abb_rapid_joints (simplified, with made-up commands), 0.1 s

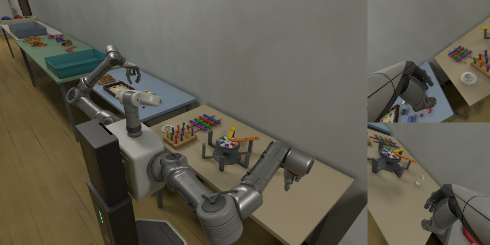R joints 83 130 -75 122 120 -56 -11, 416 -554 218, 1 0 -100, 94 34 1, 28, tips 15 29 134, 26 73 135, 7 73 135, -11 43 71. L joints -37 91 85 120 105 -97 27, 359 537 341, 0 -1 -100, -100 -1 0, 29, tips 15 -28 135, 26 -73 136, 6 -73 135, -11 -44 71. Torso joints 563. Base. Camera -362 -841 952, 54 66 -52, 77 -64 -1
T_ROB_R: MoveAbsJ [82.6,129.8,-74.6,121.5,119.9,-55.5,-10.6], v10, fine, tool0;
T_ROB_R: g_MoveTo 28.0;
T_ROB_R: Set_thumb [15.0,28.8,133.7];
T_ROB_R: Set_index [25.9,73.0,134.9];
T_ROB_R: Set_middle [6.9,73.0,135.3];
T_ROB_R: Set_ring [-10.7,43.3,71.2];
T_ROB_L: MoveAbsJ [-36.6,90.7,85.5,120.4,104.9,-97.1,27.5], v10, fine, tool0;
T_ROB_L: g_MoveTo 28.5;
T_ROB_L: Set_thumb [14.9,-28.4,134.5];
T_ROB_L: Set_index [26.0,-73.3,135.8];
T_ROB_L: Set_middle [6.4,-73.0,135.3];
T_ROB_L: Set_ring [-10.6,-43.5,71.3];
Set_torso [563.1];
Set_base [0.0,0.0,0.0];

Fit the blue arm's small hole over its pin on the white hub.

T_ROB_R: g_MoveTo 28.2;
T_ROB_R: Set_thumb [15.2,28.6,133.8];
T_ROB_R: Set_ring [-10.7,43.2,71.3];
T_ROB_L: MoveAbsJ [-33.2,90.1,81.8,119.7,104.5,-96.8,28.0], v150, fine, tool0;
T_ROB_L: g_MoveTo 28.4;
T_ROB_L: Set_thumb [14.8,-27.9,134.8];
T_ROB_L: Set_index [26.0,-73.2,135.8];
T_ROB_L: Set_middle [6.3,-73.1,135.4];
T_ROB_L: Set_ring [-11.3,-43.0,71.4];
